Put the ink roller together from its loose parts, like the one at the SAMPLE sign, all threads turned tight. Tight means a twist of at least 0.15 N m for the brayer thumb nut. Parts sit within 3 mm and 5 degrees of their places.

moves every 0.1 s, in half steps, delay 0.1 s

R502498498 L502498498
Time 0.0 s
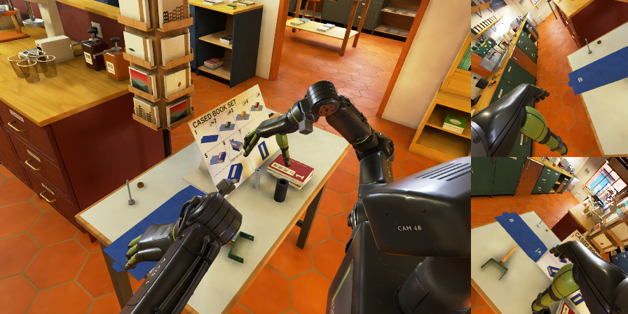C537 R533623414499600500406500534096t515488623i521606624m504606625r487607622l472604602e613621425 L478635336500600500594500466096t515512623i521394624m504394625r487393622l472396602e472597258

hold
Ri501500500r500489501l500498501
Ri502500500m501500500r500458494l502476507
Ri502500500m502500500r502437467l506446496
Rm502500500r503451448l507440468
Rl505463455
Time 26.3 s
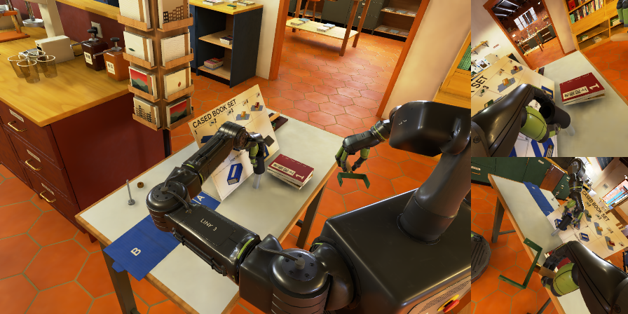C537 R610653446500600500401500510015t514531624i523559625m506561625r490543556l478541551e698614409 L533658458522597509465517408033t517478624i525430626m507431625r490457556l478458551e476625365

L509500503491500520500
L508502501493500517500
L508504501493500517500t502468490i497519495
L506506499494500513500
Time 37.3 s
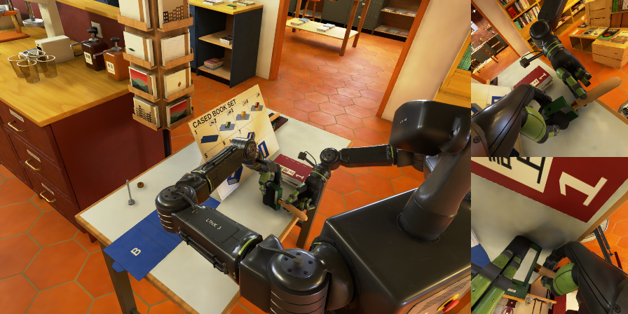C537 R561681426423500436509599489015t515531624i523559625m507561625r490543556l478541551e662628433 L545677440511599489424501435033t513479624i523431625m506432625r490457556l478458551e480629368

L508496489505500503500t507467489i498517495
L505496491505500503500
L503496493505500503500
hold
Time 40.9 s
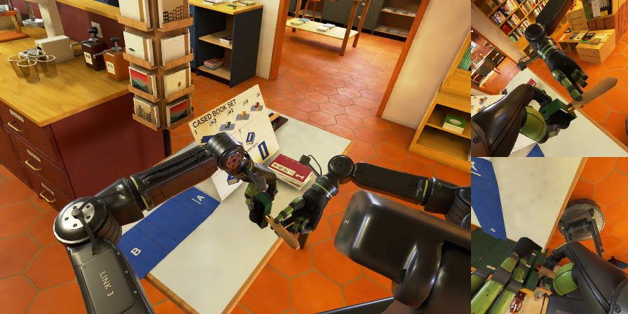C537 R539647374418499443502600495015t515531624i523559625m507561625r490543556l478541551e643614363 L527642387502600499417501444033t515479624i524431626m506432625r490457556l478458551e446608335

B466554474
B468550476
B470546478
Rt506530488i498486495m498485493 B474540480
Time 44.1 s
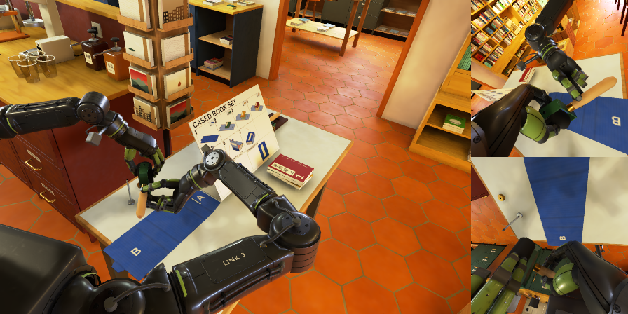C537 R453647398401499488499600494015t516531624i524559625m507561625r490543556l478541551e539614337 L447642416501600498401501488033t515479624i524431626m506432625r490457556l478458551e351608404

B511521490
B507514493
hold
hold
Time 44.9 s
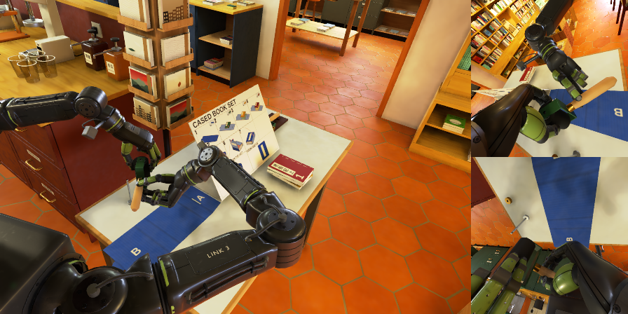C537 R449647403400498491499600495015t516531624i524559625m507561625r490543556l478541551e531614340 L445642420501600499400501491033t515479624i524431626m506432625r490457556l478458551e346608414

hold
hold
hold
R484498511 L484498513
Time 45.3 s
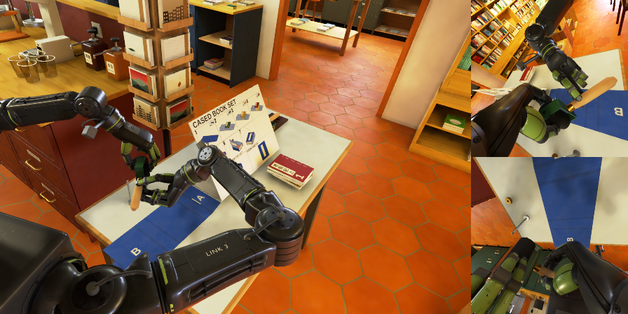C537 R449647403400498490499600494015t516531624i524559625m507561625r490543556l478541551e531614340 L444642420501600498400501491033t515479624i524431626m506432625r490457556l478458551e346608414

R466498528 L468498529500500502500
R445500548500498500500 L447500549
R434500557502498500500 L436498557
R441498550502498500500 L443498550500500502500
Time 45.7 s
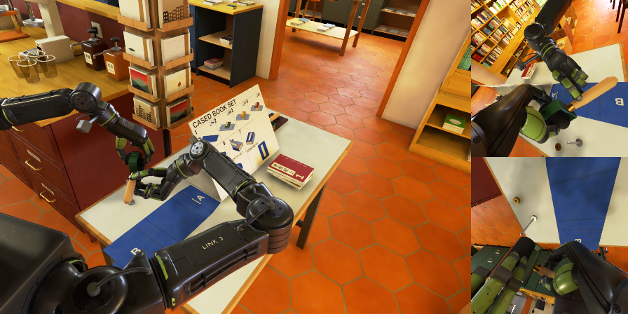C537 R441647410401498489499600495015t516531624i524560626m507561625r490543556l478541551e527615348 L437642428500600498400500491033t515479624i524431626m506432625r490457556l478458551e342610413

R459498535 L459496533
R480498515 L480496515
hold
hold
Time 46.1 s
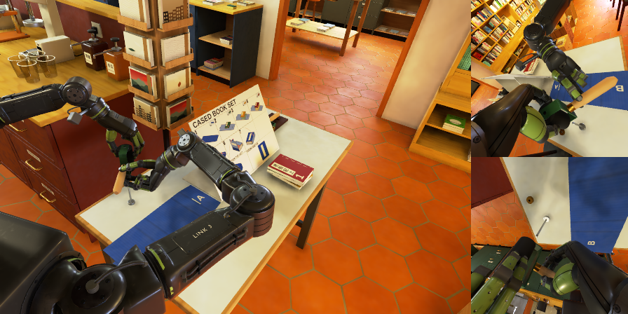C537 R433647417401498489499600495015t516531624i524560626m507561625r490543556l478541551e520616357 L429642435500600498400499491033t515479624i524431626m506432625r490457556l478458551e337611412

hold
L498496498
hold
hold
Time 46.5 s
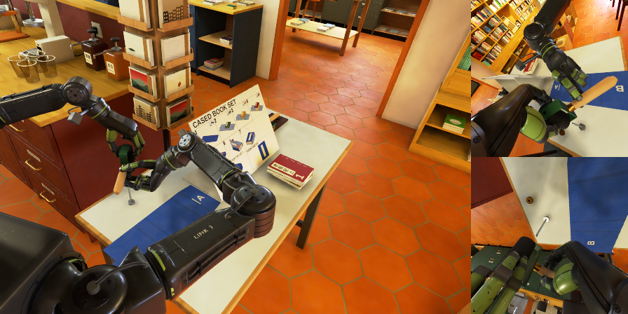C537 R434647417401498489499600495015t516531624i524560626m507561625r490543556l478541551e520616357 L429642435499600499400499491033t515479624i524431626m506432625r490457556l478458551e337611412

hold
hold
R497504492 L497502492502500498500
R494510487500502500500e504496497 L494510489
R489514484502502498500e504496497 L490516486
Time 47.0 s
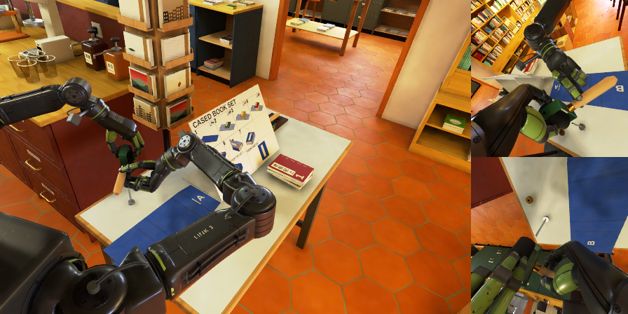C537 R433648417401498489499600495015t516531624i524560626m507561625r490543556l478541551e520616357 L429643434500600499400500491033t515479624i524431626m506432625r490457556l478458551e336612412

R489516484502502498500 L490516486500500498500e485508496
R492516489 L492516489e485508496
R497514494 L497514494e491508497
R497512496t504529488i497485494 L499512496e496506499
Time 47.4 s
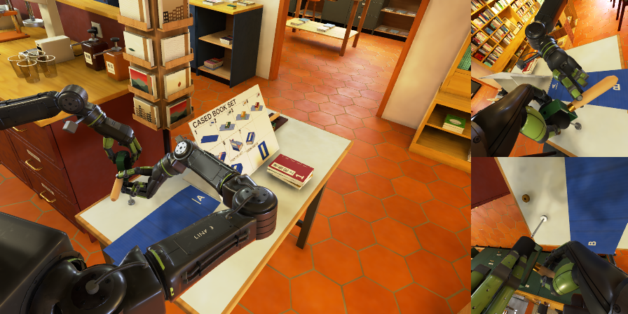C537 R432652414400499491500600496015t516531624i524560626m507561625r490543556l478541551e521615356 L427647432501600499400501491033t515479624i524431626m506432625r490457556l478458551e333613411

R500508498 L499506496
hold
hold
L498498498
hold
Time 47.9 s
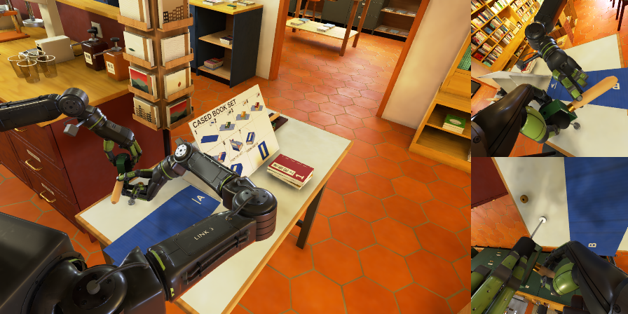C537 R432654414400499491500600496015t516531624i524560626m507561625r490543556l478541551e521617356 L427649432501600499400501491033t515479624i524431626m506432625r490457556l478458551e332614411

R500498498 L500498498
R500500498502500500500 L500500498500500498500
R500502498 L500502498498500498500
R500502498502500500500
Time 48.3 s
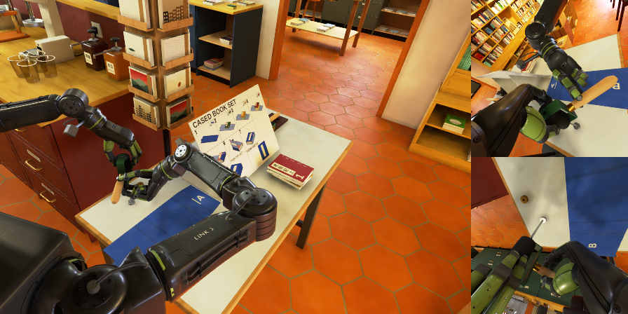C537 R432654414400500491500600497015t516531624i524560626m507561625r490543556l478541551e521617356 L427649432502600498400502491033t515479624i524431626m506432625r490457556l478458551e332615411

R500502500502500500500 L500500498502500500500
hold
hold
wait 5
R499500496 L502498498
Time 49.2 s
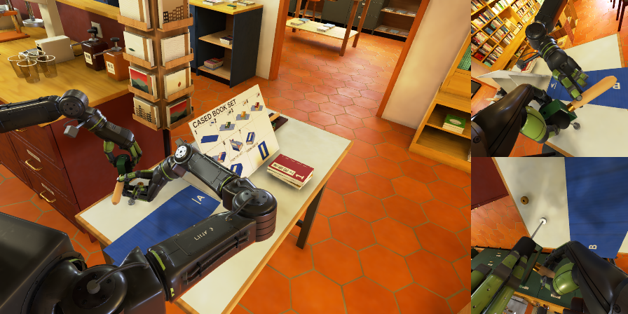C537 R432655414400500491500600498015t516531624i524560626m507561625r490543556l478541551e521617356 L427650432502600499400502491033t515479624i524431626m506432625r490457556l478458551e332615411

R500502498 L502502498
R500504498 L500504498
R500506498 L498506498
R498506498 L498506498
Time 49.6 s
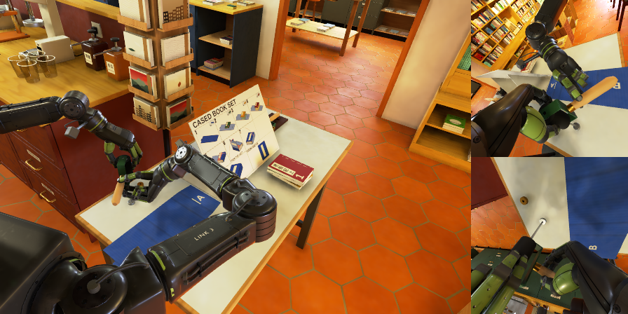C537 R432656414400500491500600498015t516531624i524560626m507561625r490543556l478541551e521618356 L427651432502600499400502491033t515479624i524431626m506432625r490457556l478458551e332615411

R498506498 L500506498
R500504498 L500504498
R500504498 L499502496
R500500498502500500500
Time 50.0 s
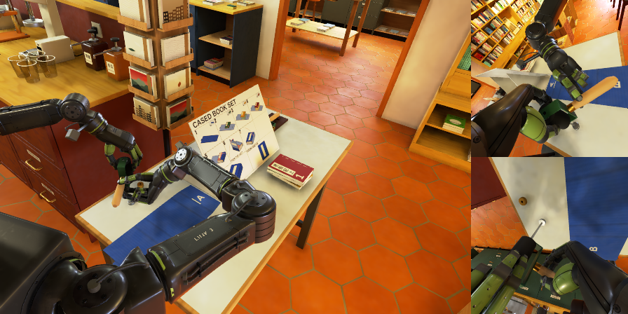C537 R432657414400500491500600498015t516531624i524560626m507561625r490543556l478541551e521619356 L427653432502600499400502491033t515479624i524431626m506432625r490457556l478458551e332616411

L500498498
hold
Rt503529488i497484494m499486494
R500500498 L500498498
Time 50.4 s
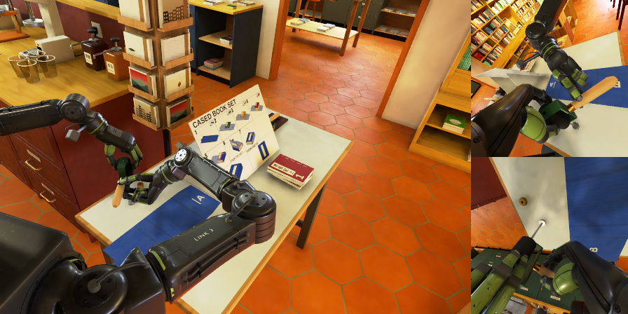C537 R432658415400500491500600498015t516531624i524560626m507561625r490543556l478541551e521619356 L427653432502600499400502491033t515479624i524431626m506432625r490457556l478458551e332617411

R499510496500500502500 L499508496
R499524496502498502500 L499522496
R502540498502498502500 L500538498
R500550498502498502500 L500550498
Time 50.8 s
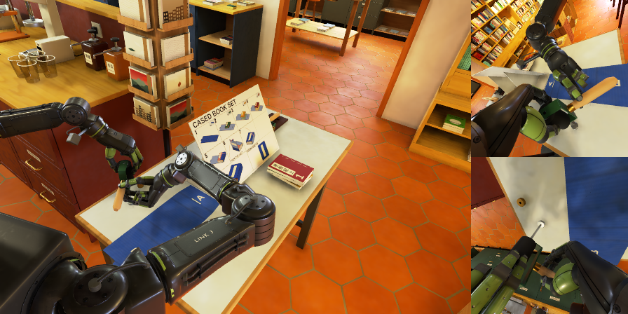C537 R432662414401499490499600499015t516531624i525560626m507561625r490543556l478541551e521621356 L427656432502600499400502491033t515479624i524431626m506432625r490457556l478458551e332618411

R499556496 L498556498
R498552498 L497552496498500500500
R498542498502500500500 L497542496e504516499
R498528498 L500530498e502508500
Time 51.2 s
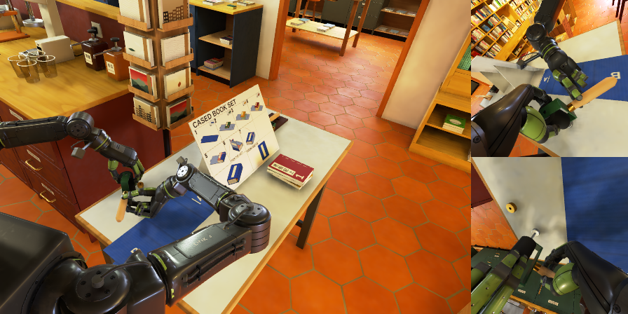C537 R432672414401499489499600500015t516531624i525560626m507561625r490543556l478541551e519628356 L427667432502600498400501491033t515479624i524431626m506432625r490457556l478458551e331624410

R500512498 L500514498
R500502498
hold
hold
R498502498 L498500498
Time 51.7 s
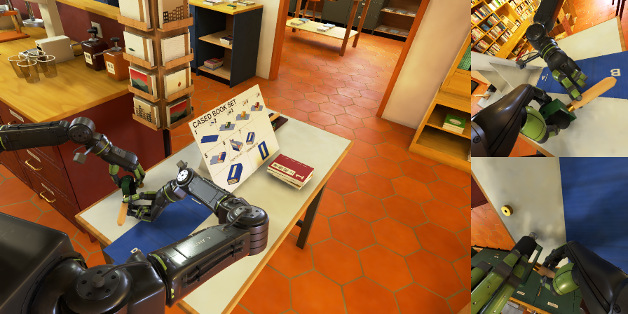C537 R432677414401499489499600500015t516531624i525560626m507561625r490543556l478541551e519630356 L427672432502600498400501491033t515479624i524431626m506432625r490457556l478458551e331625410

R498506498500502500500 L498506498
R497510496 L498510498500500502500
R497510496500502498500 L498512500
R497510496502502498500 L500510498
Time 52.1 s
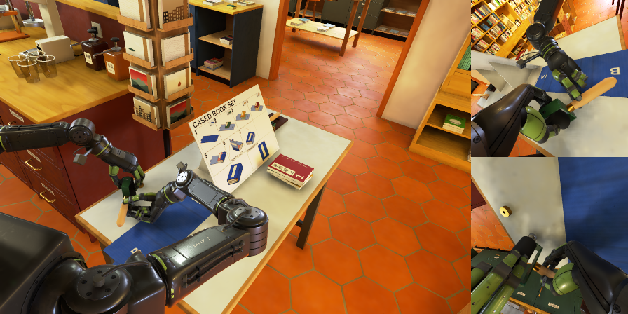C537 R432678414401499490499600500015t516531624i525560626m507561625r490543556l478541551e518631356 L427673432501600498400501491033t515479624i524431626m506432625r490457556l478458551e331625410

R498508498 L500508498
R500504498 L500504498
hold
hold
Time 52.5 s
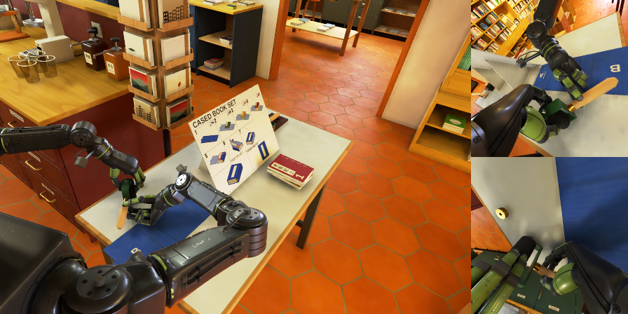C537 R431681414400500491500600500015t516531624i525560626m507561625r490543556l478541551e518632356 L427675432501600498400500491033t515479624i524431626m506432625r490457556l478458551e331627410

R500500498e497498505
R500502498e497496505
R500502498
R500502498
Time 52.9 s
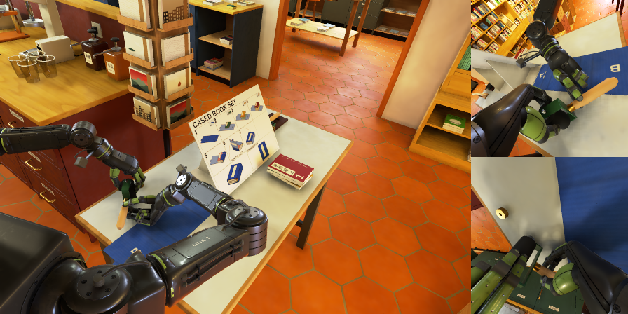C537 R431681414400500491500600501015t516531624i525559626m507561625r490543556l478541551e518631356 L427675432501600498400501491033t515479624i524431626m506432625r490457556l478458551e331626410

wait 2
Lt502483497i499509498m500508498
Lt501500500i500501500m500501500
Lt500502500i500498500m500498500
Lt500503500i500496500m500496500
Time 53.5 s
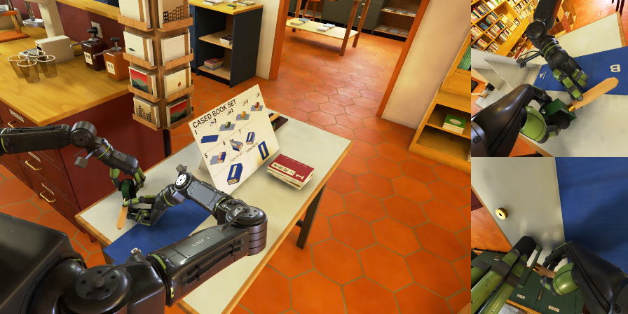C537 R431681414400500491500600501015t516531624i525559626m507561625r490543556l478541551e518631357 L427675432501600498400500491035t515481625i524430626m506432625r490457556l478458551e331626410

Lt500508500i500490500m500489500r500501502l500501501
Lt500508500i500489500m500488500r500504503l500500503
Lt500505500i500493500m500492500r500501505l500501504
Lt500500499r500501504
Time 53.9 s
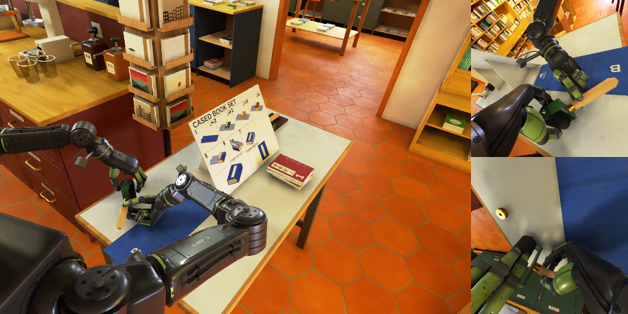C537 R431681414400501491500600501015t516531624i525559626m507561625r490543556l478541551e518631357 L427675432501600498400501491052t515488625i524421626m506421625r490459557l478459552e331626410

Lr500499505l501502504
Lt500499500r500501505
L498494498l501501503
L498486498r500500502
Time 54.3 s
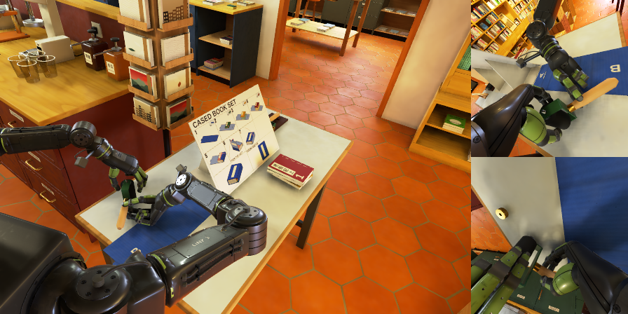C537 R431681414400500491500600501015t516531624i525559626m507561625r490543556l478541551e518631357 L427675432501600498400501491054t515488624i524418626m506419625r490459564l478461557e331626410

Rt502529488i496484493m498486493 L500466498r500500501
L500442498l500500501
L501428504
L503426516500498500500
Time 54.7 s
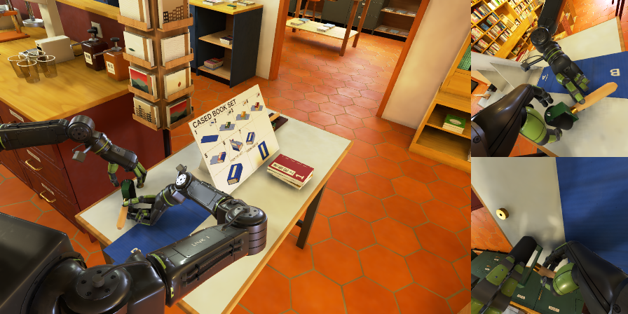C537 R431681415400501491500600501015t515530624i524559625m506560625r490543556l478541551e518631357 L427668432501600498400501491054t515488625i524418626m506419625r490460566l479461559e331624410

L506442539502496500500
L509468567502492500500
L510504575502490500500e540496512
L510538559502490502500
